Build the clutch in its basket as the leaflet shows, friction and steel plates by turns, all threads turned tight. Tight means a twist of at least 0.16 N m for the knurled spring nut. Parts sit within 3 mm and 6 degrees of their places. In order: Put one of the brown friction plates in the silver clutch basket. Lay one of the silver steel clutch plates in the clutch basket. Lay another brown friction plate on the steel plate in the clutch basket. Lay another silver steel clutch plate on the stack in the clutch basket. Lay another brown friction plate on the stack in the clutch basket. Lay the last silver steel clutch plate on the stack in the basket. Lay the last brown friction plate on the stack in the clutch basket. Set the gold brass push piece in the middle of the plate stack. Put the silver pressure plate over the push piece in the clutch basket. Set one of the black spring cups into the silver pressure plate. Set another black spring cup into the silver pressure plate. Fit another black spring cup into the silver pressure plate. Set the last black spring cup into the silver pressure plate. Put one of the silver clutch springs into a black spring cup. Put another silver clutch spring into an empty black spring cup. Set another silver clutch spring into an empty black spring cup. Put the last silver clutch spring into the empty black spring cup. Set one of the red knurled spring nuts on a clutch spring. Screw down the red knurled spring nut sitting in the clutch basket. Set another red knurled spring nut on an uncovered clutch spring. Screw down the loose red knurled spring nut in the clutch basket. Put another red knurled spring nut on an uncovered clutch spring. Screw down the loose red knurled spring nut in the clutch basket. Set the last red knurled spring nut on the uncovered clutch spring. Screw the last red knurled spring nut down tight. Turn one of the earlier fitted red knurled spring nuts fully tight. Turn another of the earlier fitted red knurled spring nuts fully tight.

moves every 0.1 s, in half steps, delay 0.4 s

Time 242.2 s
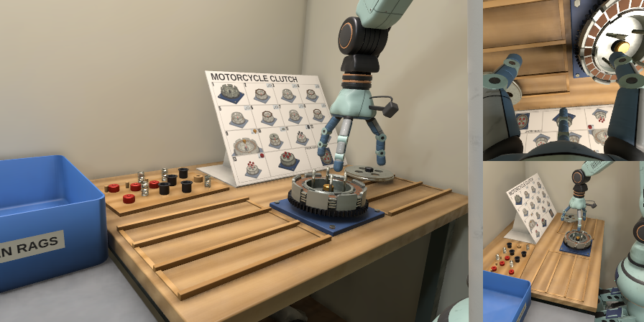C514 R563540438499600500400499500142t500422647i570540646m433539647e576426372

R568520595502516499500
R553518574502516499500
R536514551502514499500
R520512530502508499500
R512510516502504499500
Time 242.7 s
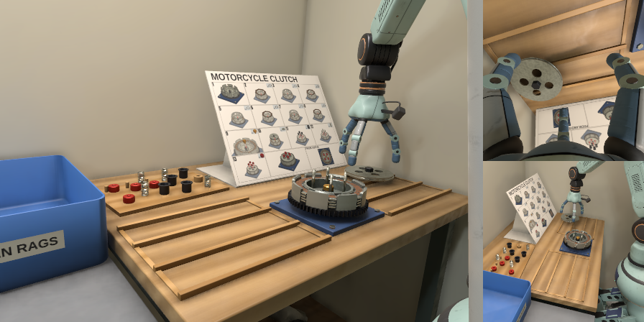C514 R582544464499600500401499515140t500422647i568539646m433539647e580436394

R504506507
hold
hold
R500500500500502500500
hold
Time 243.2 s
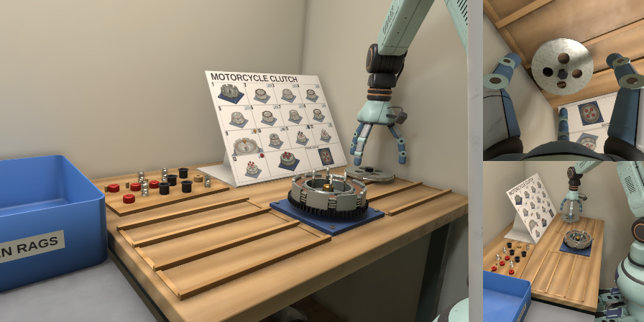C514 R589547474500600500403500523140t500422647i568539646m433539647e582441401

R500500500500500500500
R500502500
R500512500
R500526500
R498538501
R499542498
